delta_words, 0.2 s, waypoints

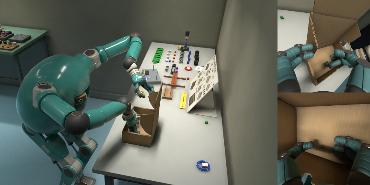R 26 925 1095, 32 90 31, -6 34 -94, 48, tips 0 -33 130, 12 32 131, -12 32 130. L 78 770 1176, 48 52 -70, -64 -34 -69, 48, tips 0 33 129, 12 -32 130, -12 -32 131. Base. Camera 943, 2 53 85, 100 -3 0

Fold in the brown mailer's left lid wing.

R left 2 down 14 near 1 tipaway 1 open 8t500500500m500518506 L right 10 near 30 cw 1 tipleft 1 close 1t500500501i500500501m500500500 B500500500
